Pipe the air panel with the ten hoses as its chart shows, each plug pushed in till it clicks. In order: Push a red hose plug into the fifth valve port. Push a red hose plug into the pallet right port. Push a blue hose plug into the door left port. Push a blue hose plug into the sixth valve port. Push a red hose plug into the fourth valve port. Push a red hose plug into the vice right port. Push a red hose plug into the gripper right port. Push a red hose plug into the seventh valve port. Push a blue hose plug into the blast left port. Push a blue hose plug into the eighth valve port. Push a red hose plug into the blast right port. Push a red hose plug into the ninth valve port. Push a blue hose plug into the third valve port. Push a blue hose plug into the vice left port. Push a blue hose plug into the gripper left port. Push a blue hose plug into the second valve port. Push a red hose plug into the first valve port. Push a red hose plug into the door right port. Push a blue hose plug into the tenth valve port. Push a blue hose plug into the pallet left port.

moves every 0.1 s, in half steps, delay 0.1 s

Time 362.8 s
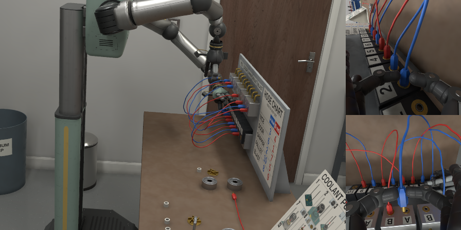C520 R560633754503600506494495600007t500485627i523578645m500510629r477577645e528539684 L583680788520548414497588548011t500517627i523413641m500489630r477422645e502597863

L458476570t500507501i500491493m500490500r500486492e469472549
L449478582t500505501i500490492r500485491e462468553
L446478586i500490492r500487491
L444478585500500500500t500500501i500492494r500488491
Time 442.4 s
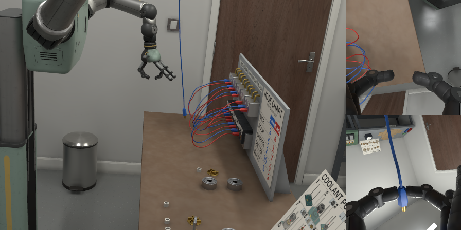C520 R514527672574527561444476579008t500485627i523587641m500510630r477578645e452511553 L490641764514599496406514531026t500522629i523399630m500479631r477397629e423557810

R482566602494498501500e553454608 L496498498
R481570605494498501500e552462618
R482568606494498501500e548468627
R483566604494498501500e540480630
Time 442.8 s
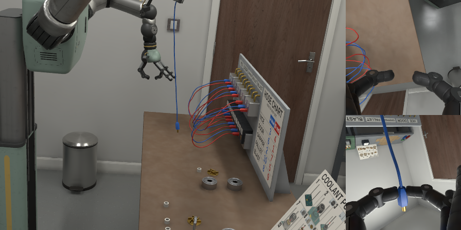C520 R511543696573531561443480579008t500485627i523587641m500510630r477578645e462501580 L490641764514599497406514531026t500522629i523399630m500479631r477397629e423557810

R485566595493498500500e533490625
R485568569491500501500e522498608
R489568539490504503500e516502589
R493568509491508505500e510506568
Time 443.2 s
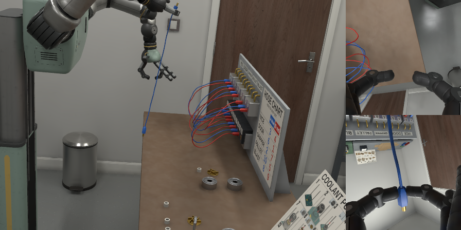C520 R508559713573536558444484581008t500485627i523587641m500510630r477578645e467500604 L490642764514599497406514531026t500522629i523399630m500479631r477397629e424557810

R497570488490512506500e508508556
R498570478489512504500e507510551
R497570476488512507500e506510550
R498570469490514511500e508512537
